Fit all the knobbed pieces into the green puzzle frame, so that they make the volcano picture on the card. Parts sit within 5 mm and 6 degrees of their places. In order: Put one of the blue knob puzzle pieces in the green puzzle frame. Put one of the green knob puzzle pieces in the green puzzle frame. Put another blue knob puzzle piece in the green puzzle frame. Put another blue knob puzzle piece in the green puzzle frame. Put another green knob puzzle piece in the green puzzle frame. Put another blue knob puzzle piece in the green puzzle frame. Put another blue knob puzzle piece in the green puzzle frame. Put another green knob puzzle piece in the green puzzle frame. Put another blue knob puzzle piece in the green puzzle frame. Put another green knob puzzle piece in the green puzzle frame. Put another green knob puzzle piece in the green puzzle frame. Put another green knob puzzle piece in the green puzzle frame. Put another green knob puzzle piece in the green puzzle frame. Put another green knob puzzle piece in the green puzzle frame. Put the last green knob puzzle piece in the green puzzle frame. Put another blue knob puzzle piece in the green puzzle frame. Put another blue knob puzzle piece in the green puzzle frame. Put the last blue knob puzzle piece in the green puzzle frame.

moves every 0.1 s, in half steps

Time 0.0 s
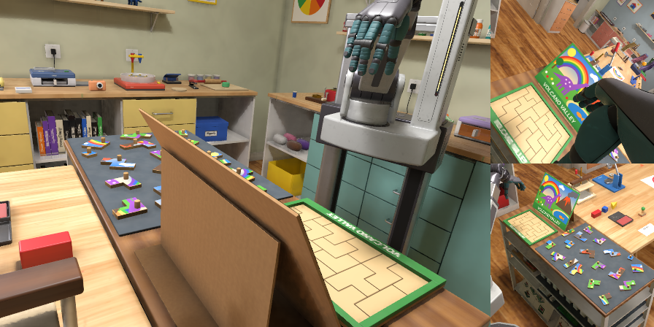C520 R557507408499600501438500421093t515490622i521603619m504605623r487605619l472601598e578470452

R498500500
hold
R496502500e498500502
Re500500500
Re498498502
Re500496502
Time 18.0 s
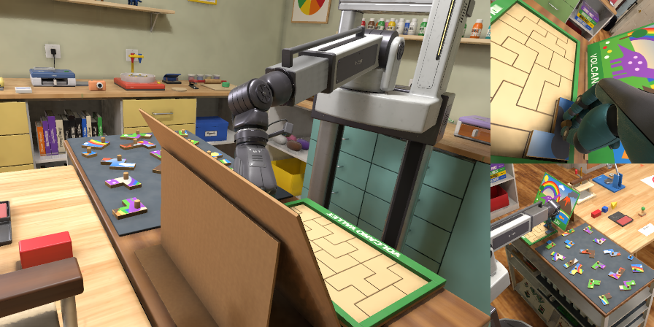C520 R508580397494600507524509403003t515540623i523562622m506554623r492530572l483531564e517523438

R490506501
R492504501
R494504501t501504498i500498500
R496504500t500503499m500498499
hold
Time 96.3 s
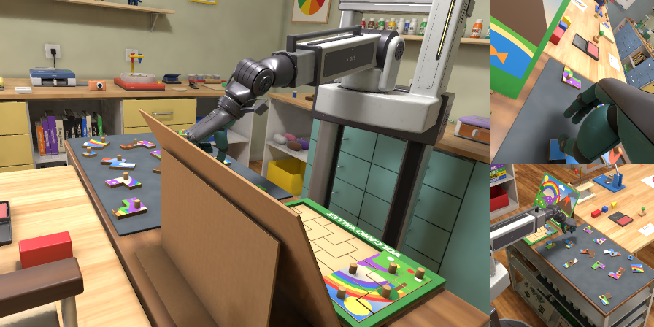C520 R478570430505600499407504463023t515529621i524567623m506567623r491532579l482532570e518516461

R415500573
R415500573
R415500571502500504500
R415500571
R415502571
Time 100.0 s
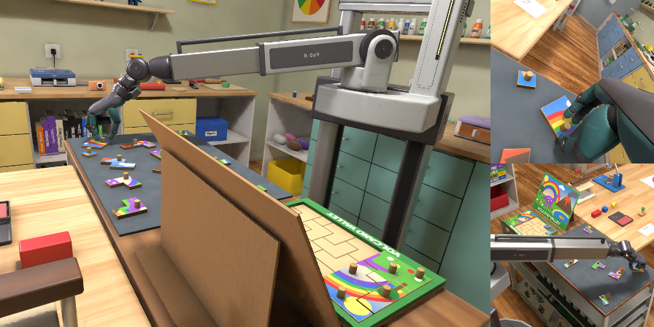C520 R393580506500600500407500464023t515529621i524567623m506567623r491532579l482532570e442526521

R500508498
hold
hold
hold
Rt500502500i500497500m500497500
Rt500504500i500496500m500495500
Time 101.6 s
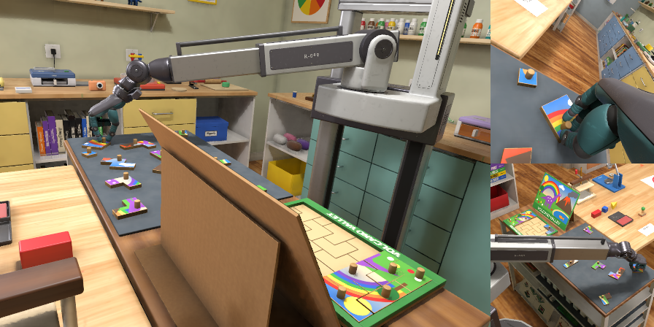C520 R393582506500600500407500464007t515535622i524560622m506554623r491532579l482532570e442527521

R500490498m500497499r500499496l501499498
R500474498l501499497
R507460491t500503499i499499500m500498500r500499496l501499497
R522452480500504500500t500503499m500498500r500499496l501500497
R542456461500508500500r500499496
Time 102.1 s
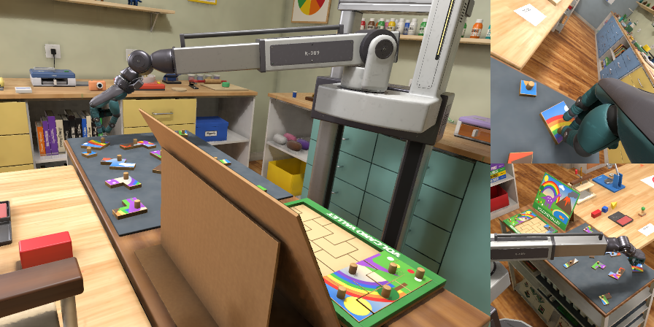C520 R396573503500600500406500466001t515540621i523561623m507551622r491530574l483531565e444521519

R563468443500512500500t500500501i501497499m500500501r500501504l500501505
R575482430500512500500t500502501i501495499m500501500
R579494428500514500500t500503501i500498500
R581500427500514500500t500504500l500501502
R581500429500514500500i500499500
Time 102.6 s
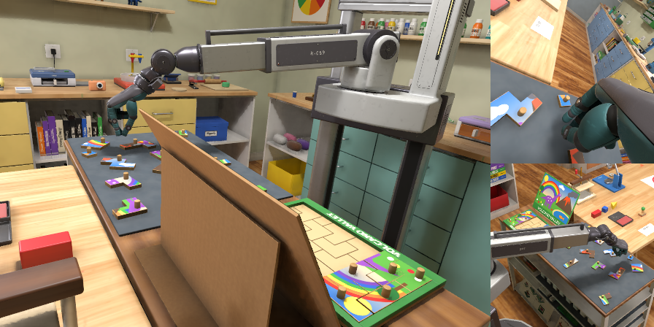C520 R416570485499600499403499478000t515542622i523558622m507552623r491531579l482532570e465517503

R566500443500510498500i500496499r500500499
R533500470500506498500
Ri500496499
Rt500503499i500499500m499498499
R498500500500500500500t500504498m499497499r500499497l501500498
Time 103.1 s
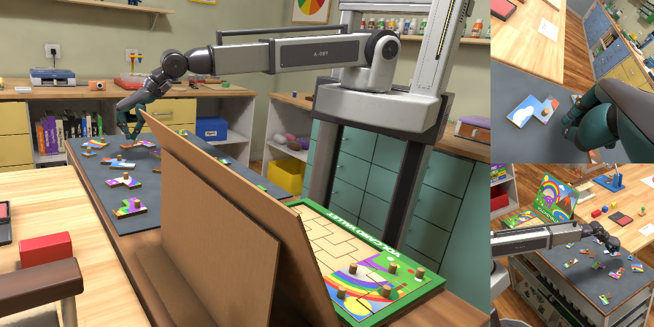C520 R423570479500600499402500482000t515543622i524554621m506552623r491531579l482532570e473516495

R491500507t500502498i500502500m500500499l501500499
R478500518500498500500t500493500i500507501m500507500r500500499
R456500537500496500500t500486501i500511502m500513501l500500502
R435500553500496500500t500486501i500510501m500513500r500500501
R422502564500496500500
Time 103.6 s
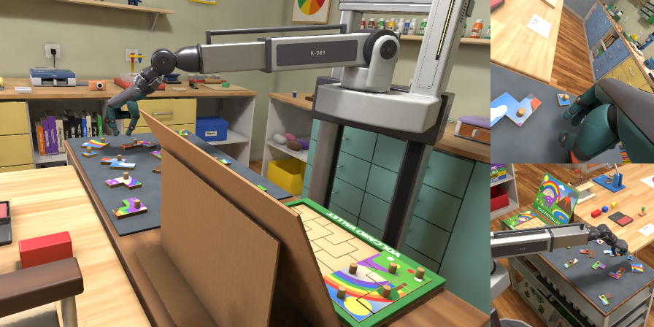C520 R412570489500600499402500479020t515531622i524565623m506565623r491531578l482532570e465517502

R419502571502494500500
R422500566502494500500
R432500557500496500500
R448500544500496502500
R467500530
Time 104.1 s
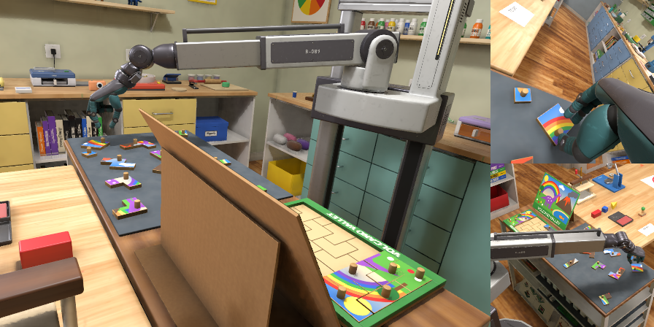C520 R395570504500600500403500475023t515529622i524567623m506567623r491531579l482532570e446517516

R484500516
R494500503
hold
R500500498
hold
R500510498
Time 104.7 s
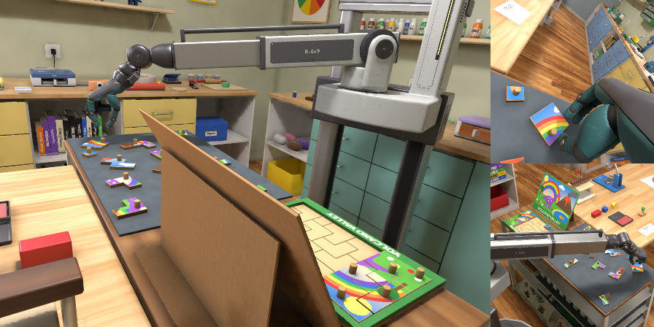C520 R393570506500600500403500475023t515529622i524567623m506567623r491531579l482532570e444517518

R500526496
R499536494502502500500
R499538494
R500534496
R500530498
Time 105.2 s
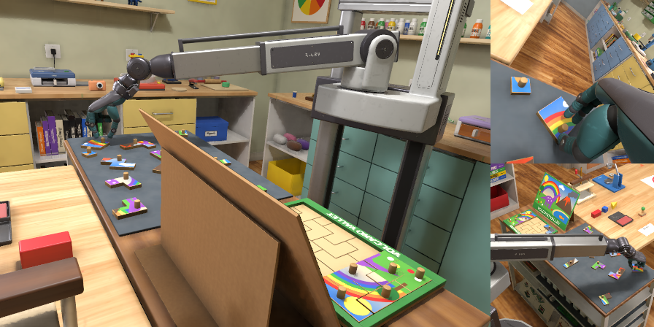C520 R393579505500600501403500476023t515529622i524567623m506567623r491531579l482532570e444524517

R500522498
R500514498
hold
R500502498
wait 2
R500500500t500502500i500501500
Rt500505500i500498500m500496500
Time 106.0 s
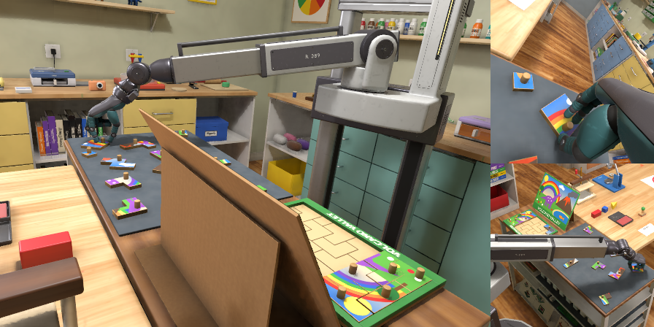C520 R393582505500600501403500476023t515529622i524567623m506567623r491531579l482532570e444527517

Rt500506500i500497500
Rt500505500m500496500
Rt500504500i500497500m500496500
Rt500504500i500497500m500496500
Rt499504500i500496500m500496500
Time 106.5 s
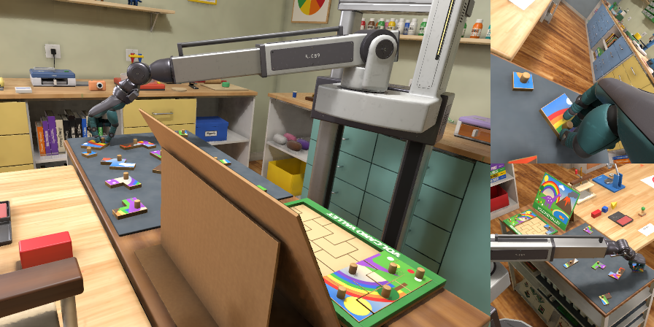C520 R393582505500600501403500476010t516536622i524563623m506561623r491531579l482532570e444527517

Rt499504500i500496499m500495500
Rt500505500i500496499m500495500
Rt500500499i499500500m500501500
Rt500504498m500499499r500500498l500500499
Rr500499496l501500498
Ri500499500m500498499l501500497
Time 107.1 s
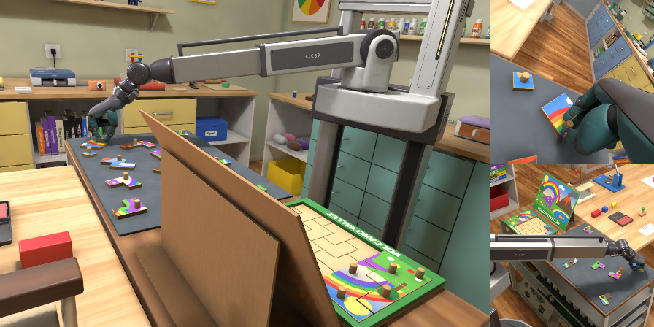C520 R393582505500600501403500476006t515539622i523561623m506558623r491531577l482532569e444527517

R502488498i500498500r500499496l501500497
R502470498m500498499r500499496l501500497
R509452491500502500500r500499496
R522442478500504500500
R544448459500508500500
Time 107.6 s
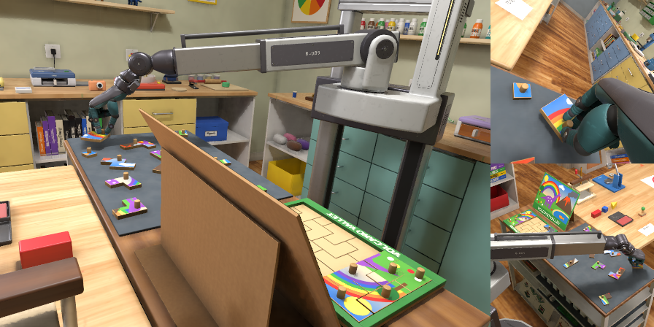C520 R395573503500600501403500477005t515539622i523561623m506558623r492530573l483531564e446520515

R564462441500512500500
R577478430500512500500
R581492429500512500500
R581498429500514500500
R581500429500514498500
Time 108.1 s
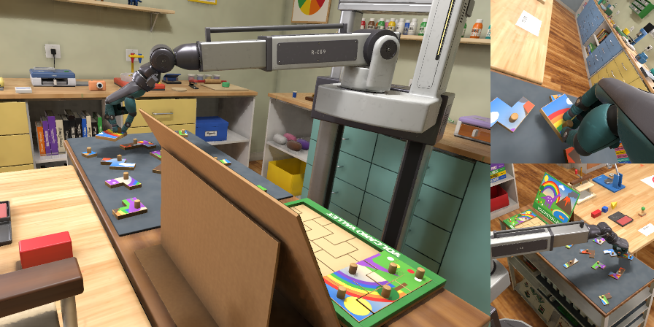C520 R415568486499600501401499489005t515539622i523561623m506558623r492530572l483531564e467515498

R581502427500514498500
R583502429500512500500
R583500429500512500500
R583500431498514498500
R581502431498514498500
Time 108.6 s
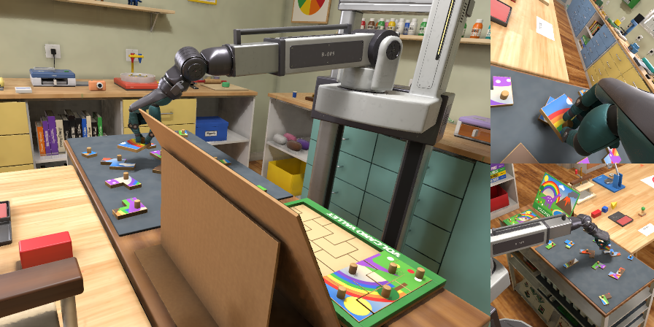C520 R437568467499600500400499501005t515539622i523561623m506558623r492530572l483531564e488515481

R581502431500512498500
R583500429500512498500
R583500429500514500500
R581500429500514500500
R581500429500514498500
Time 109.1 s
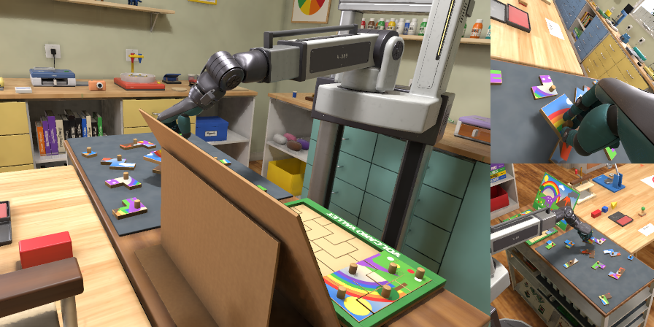C520 R459568448498600500401498514005t515539622i523561623m506558622r492530572l483531564e508515463

R581500429500512498500
R581500429500512498500
R581500429500514498500
R579500430500514498500
R579502428498512498500
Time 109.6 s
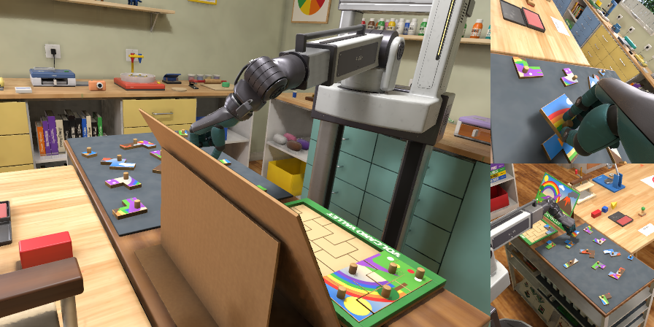C520 R481568429498600500404498527005t515539622i523561623m506558622r492530572l483531564e525515444

R579502428498512498500
R579500426500514498500
R577500426500514498500
R575500424500512498500
R575500424500512498500
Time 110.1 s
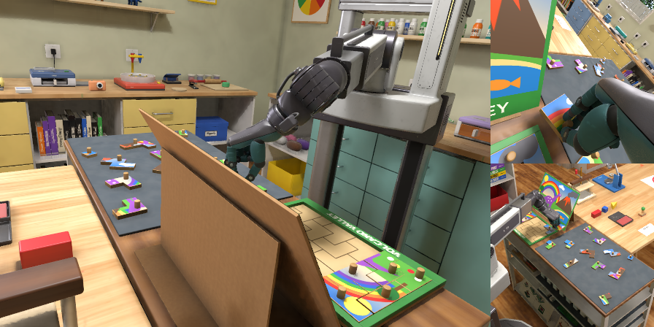C520 R500568411497600499407498538005t515539622i523561623m506558622r492530572l483531564e542515424

R574502422500514498500
R574502422500514498500
R572500420500514498500
R570500420500512498500
R570504418500512498500
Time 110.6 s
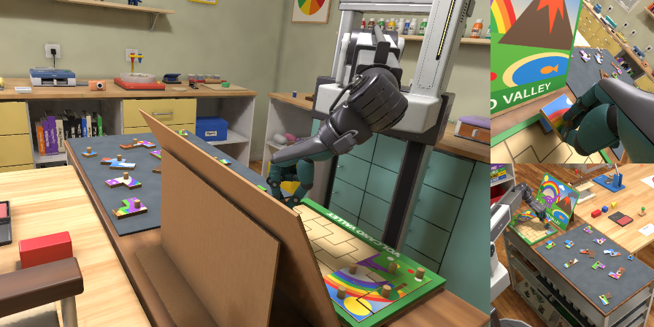C520 R522568387497600500414497550005t515539622i523561623m506558622r492530572l483531564e557515401

R568508419500514498500
R559516426500512498500
R548526439498510498500
R532530459498506498500
R516528478
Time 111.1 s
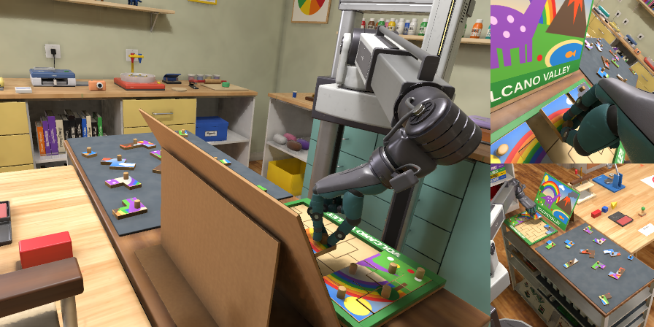C520 R537573370497600500419498559005t515539622i523561623m506558622r492530572l483531564e568520381

R505518491500502498500
hold
hold
hold
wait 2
R496500502
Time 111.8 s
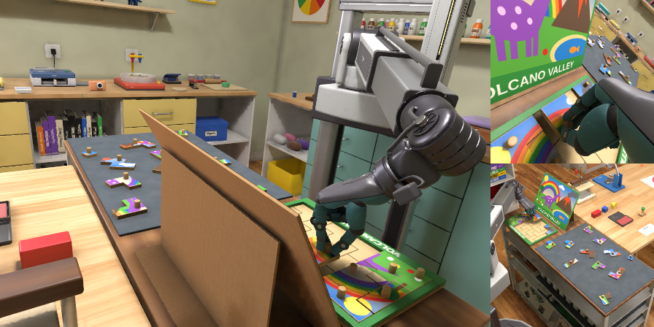C520 R538575368498600500420498559005t515539622i523561623m506558622r492530572l483531564e568522380

hold
R496498502
hold
hold
R500508500496498504500
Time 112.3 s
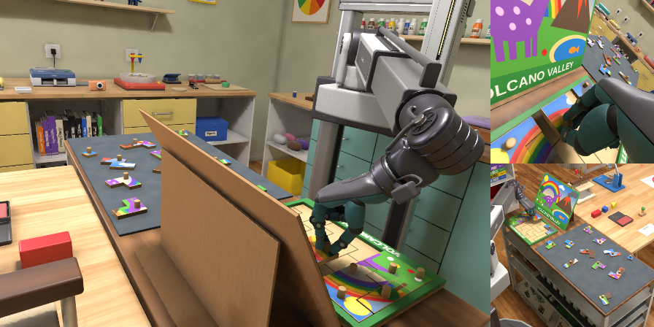C520 R538575369497600499419498559005t515539622i523561623m506558622r492530572l483531564e568522380

R504514500495498509500
R504518500
R500520500
R498518500
R498514498
